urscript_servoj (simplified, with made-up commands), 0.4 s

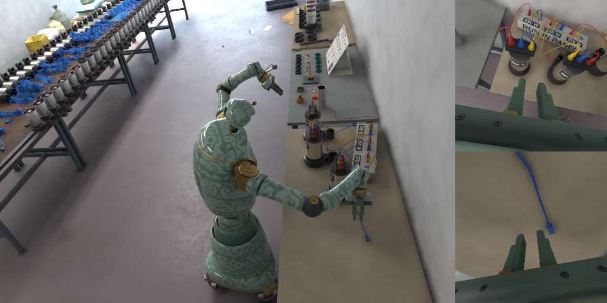R joints 84 47 -74 76 115 -138 10, 552 -418 76, -17 -36 -92, 92 -38 -2, 20. L joints 133 83 -79 121 134 -103 55, 455 346 388, 60 -22 -77, -34 -94 1, 20. Torso joints 245. Base. Camera -56 -1429 1428, 6 79 -61, 97 -20 -17
right: servoj([1.4620, 0.8185, -1.2968, 1.3291, 2.0073, -2.4052, 0.1775])
right: rq_move(209)
left: servoj([2.3126, 1.4455, -1.3758, 2.1147, 2.3315, -1.8047, 0.9629])
left: rq_move(209)
set_torso([0.245])
set_base([0.000, 0.000, 0.0000])

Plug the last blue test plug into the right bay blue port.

right: servoj([1.3746, 0.7670, -1.2253, 1.2412, 1.7476, -2.3622, -0.0632])
left: servoj([2.3111, 1.4463, -1.3766, 2.1153, 2.3299, -1.8024, 0.9613])
set_base([0.000, 0.000, 0.0003])
